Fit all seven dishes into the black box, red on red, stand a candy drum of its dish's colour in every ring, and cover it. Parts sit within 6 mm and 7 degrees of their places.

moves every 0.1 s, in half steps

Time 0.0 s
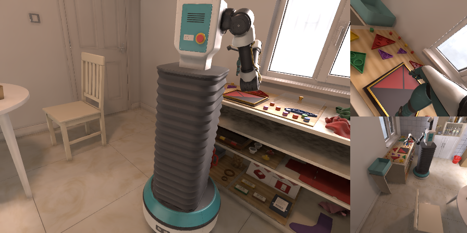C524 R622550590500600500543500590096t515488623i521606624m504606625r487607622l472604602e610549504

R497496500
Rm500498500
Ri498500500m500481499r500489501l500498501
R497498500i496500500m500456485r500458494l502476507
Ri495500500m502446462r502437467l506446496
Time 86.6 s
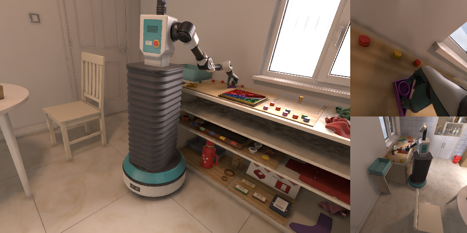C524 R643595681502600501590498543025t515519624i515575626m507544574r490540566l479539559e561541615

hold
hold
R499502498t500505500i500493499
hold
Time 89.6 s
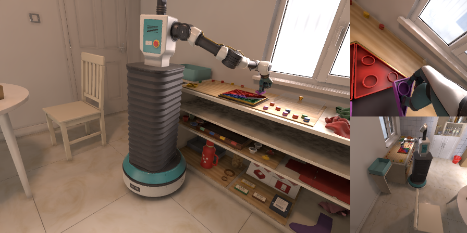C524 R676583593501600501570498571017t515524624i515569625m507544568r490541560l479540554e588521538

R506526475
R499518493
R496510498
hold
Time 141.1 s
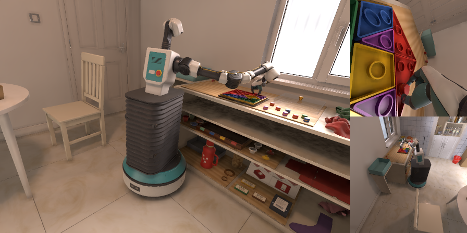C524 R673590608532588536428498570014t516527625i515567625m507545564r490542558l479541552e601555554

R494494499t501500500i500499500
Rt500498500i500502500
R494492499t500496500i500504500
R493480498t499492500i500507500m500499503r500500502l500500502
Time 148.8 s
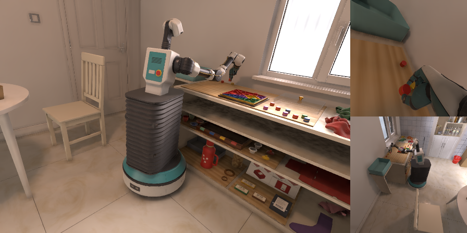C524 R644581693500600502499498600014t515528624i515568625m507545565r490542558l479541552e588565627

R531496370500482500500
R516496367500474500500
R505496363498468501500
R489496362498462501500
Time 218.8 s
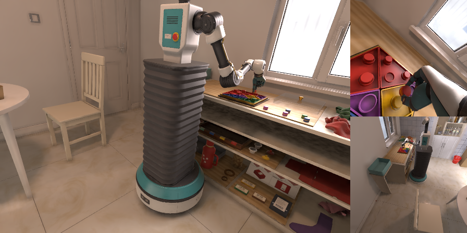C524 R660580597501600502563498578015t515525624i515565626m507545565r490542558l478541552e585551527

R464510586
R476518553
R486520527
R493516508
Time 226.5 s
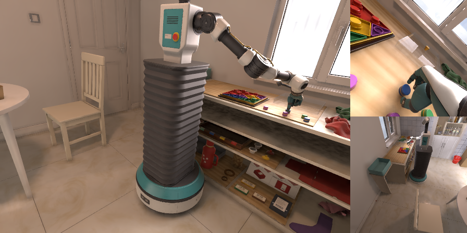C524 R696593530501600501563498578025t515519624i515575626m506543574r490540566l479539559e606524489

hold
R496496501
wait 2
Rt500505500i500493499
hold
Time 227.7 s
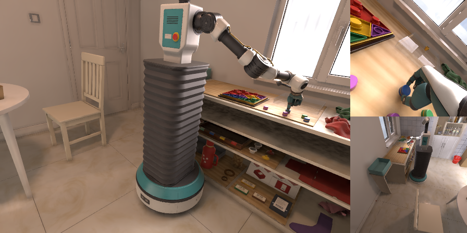C524 R696593530501600501563498578015t515525625i515567626m506543574r490540566l479539559e606524489

R498486501l501500497
R498464501t501508499i501493499m500500497r500500497
R485444510500498500500t500508499m500500497r500500497l501501498
R463432527500494500500m500500497l500500498
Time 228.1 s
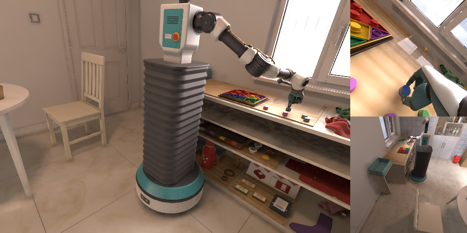C524 R695588530501600501562498578014t515526624i515566626m506544570r490540562l479540556e607521485

R433442551500490500500m500500497r500500497l500500498
R408462574500486500500i501492498m500500497r500500497l500500498
R390484586500484500500
R388494590501482502500m500501497r499501498l500501498
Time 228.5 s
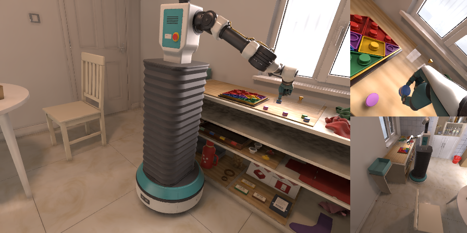C524 R680580543502600501556498583014t515526624i515566626m506544566r491540559l479540553e604513475

R388498590501482502500
R388498590501482502500
R389498589500482500500r500502499
R391496591500482500500
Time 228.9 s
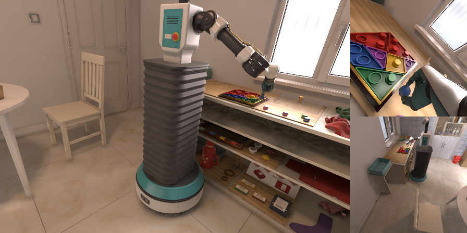C524 R658580560501600501545498589015t515526624i515566626m506545564r490541557l478541552e597523476

R389496592500484500500
R391498591500484500500
R391498591501482502500
R391498591501482502500
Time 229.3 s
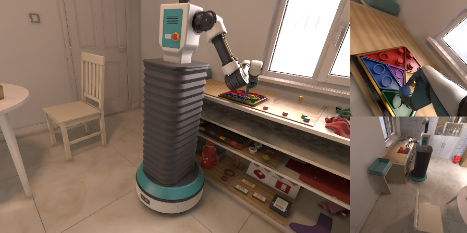C524 R637580577501600502535498594015t515526624i515566626m506545564r490543557l478541552e582545491

R397502583500484500500
R413508570498486501500
R436514551498490501500
R462520533
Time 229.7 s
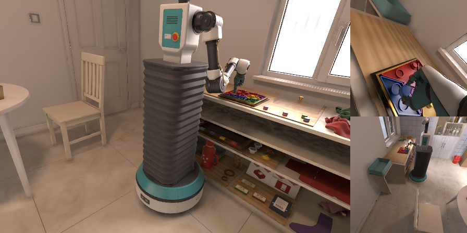C524 R620582591501600502526498596015t515526624i515566626m506545564r490543557l478541552e563558513

R483522514500498500500
R495514504
R498506501
R498500501
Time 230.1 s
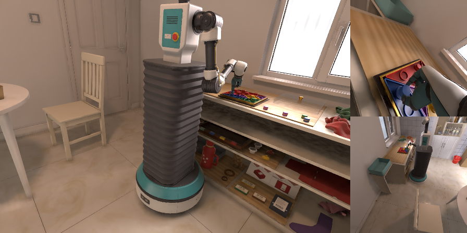C524 R619585592501600502525498597015t515526624i515566626m506545564r490543557l478541552e559559516

hold
hold
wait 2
R500498500
hold
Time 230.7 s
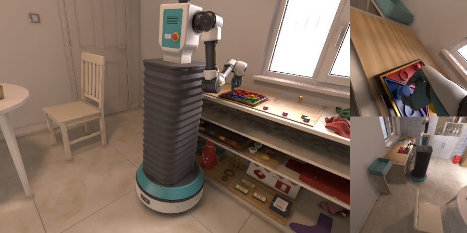C524 R619585592501600502525498597015t515526624i515566626m506545564r490543557l478541552e559559515

R498500501
hold
hold
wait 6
R498500501
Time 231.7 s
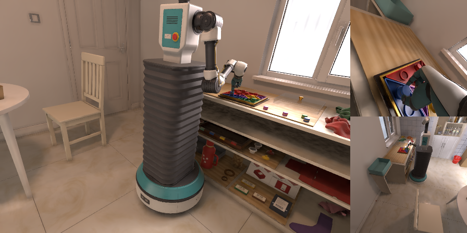C524 R619586592501600502525498597015t515526624i515566626m506545564r490543557l478541552e559559515

R498502501
R498508501
R498512501
R498512501t502507499
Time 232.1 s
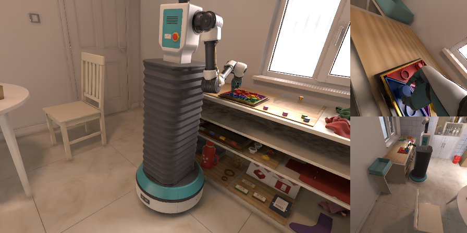C524 R619588592501600502525498597015t515526624i515566626m506545564r490543557l478541552e558559515

R498510501
R498506501
R498504501
hold
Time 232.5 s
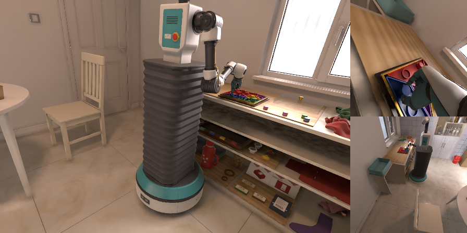C524 R619589592501600502525498597015t516525625i516566626m506545564r490543557l478541552e558559515

hold
Rt500508498
hold
hold
R498496501t500504499i500496499
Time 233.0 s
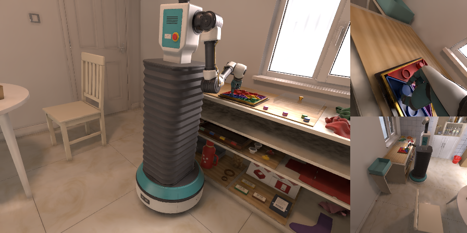C524 R619589592501600502525498597015t516526624i516566626m506545564r490543557l478541552e558559515

R498494501t501500500i500499500
Rt500498500i500502500
R498492501t500496500i500504500
R498482501t499493500i500509500m500500502r500499502l500500502
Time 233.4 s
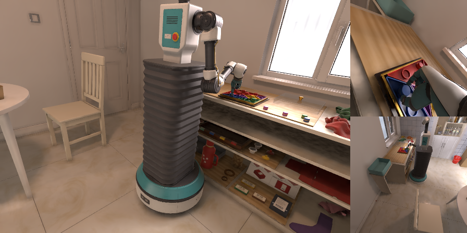C524 R619589592501600502525498597018t516523624i515568626m506545564r490543557l478541552e558559515

R504470499t499495500i500507500m500499505r500498503
R530466486500504500500t500498500m500499507r500497504l500499505
R562474468500510500500m500500506r500499506l500499503
R594484448500518500500t500501500m500500504l500500503
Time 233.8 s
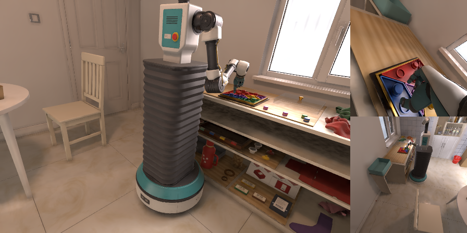C524 R624584590501600502528498596026t516519624i515575626m506544571r490540562l478540556e566557511

R613492433500522500500i500499500m500500503r500501503
R618496423500522500500r500500502l500500502
R617498419500522500500
R612496415500524500500
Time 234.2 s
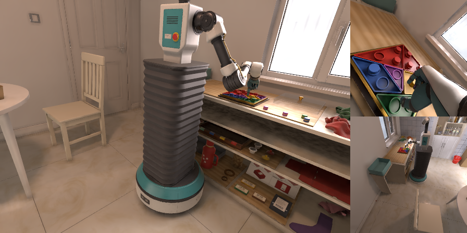C524 R647583575501600501542498591025t516519625i515574626m506544574r490540566l478540559e586544492

R608496411500524500500l501499501
R606496405502524499500
R605496400500524497500
R597498397499524498500
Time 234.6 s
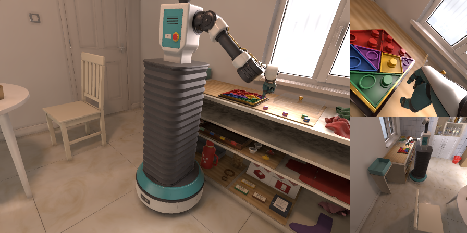C524 R667583557501600502555498583025t516519625i515574626m506544574r490540566l479539560e597527480

R593498392499524498500
R587498389500524500500
R583496387500524500500
R578496383499524498500
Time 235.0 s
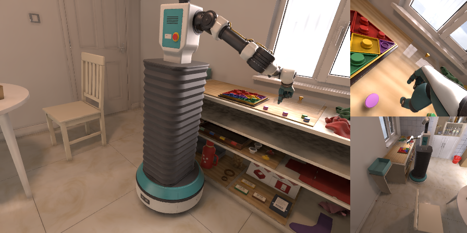C524 R685583536501600502568498573024t515519625i515574626m506544574r490540566l479539560e604514475

R574496379499522498500
R566498375499522498500
R562496376500522500500
R550500390499520498500
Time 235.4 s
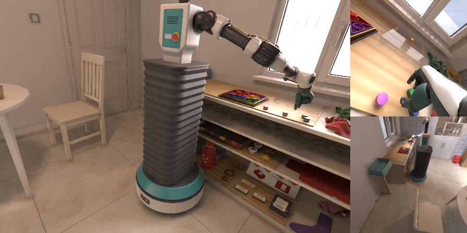C524 R698583515501600502577498564025t515519625i515574626m506544574r490540566l479539560e607508475

R537506412499516498500
R520514442499510498500
R509514467498506501500
R502512486
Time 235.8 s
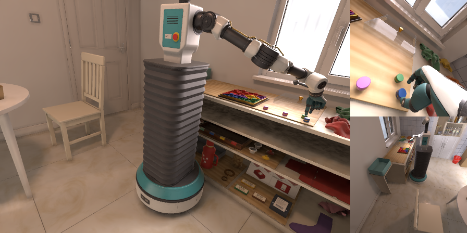C524 R705586498502600502583498556024t515519625i515574626m506544574r490540566l479539560e609511480

R497506497
hold
hold
hold
hold
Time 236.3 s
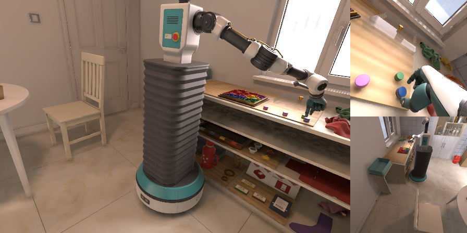C524 R706587497501600501583498555024t515519625i515574626m506544574r490540566l479539560e609513481

hold
R494494502
R494492502
R494492502
hold
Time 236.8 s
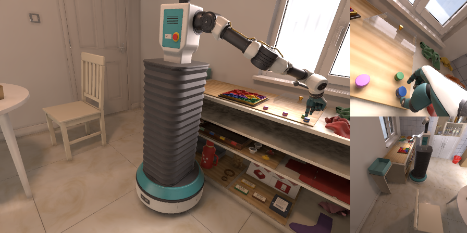C524 R705587497501600501583498555024t515519625i515574626m506544574r490540566l479539560e609512481

hold
hold
R498506501
R498518501
R497524503
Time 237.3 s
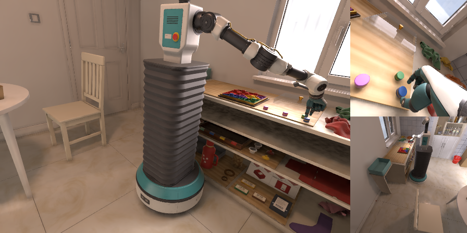C524 R706588497501600501583498555024t515519625i515574626m506544574r490540566l479539560e610514483

R496522501
R496514501
R494508502
hold
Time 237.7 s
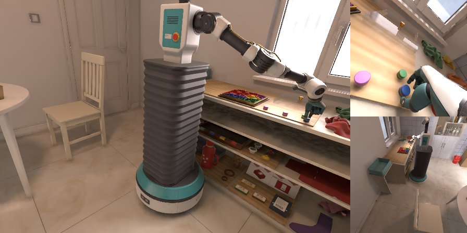C524 R706593497501600501583498555024t515519624i515574626m506544574r490540566l479539560e611517487

hold
hold
Rt500505500i500494500
hold
Rt500505500i500494500
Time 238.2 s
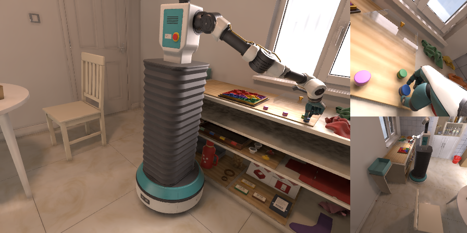C524 R706593497501600501583498555018t516523625i515569626m506544574r490540566l479539560e611517487

Rt500505500i500494500
Ri500494500
Rt500501499i500497499
Rt500506499i501493498m500500498r500500499l500500499
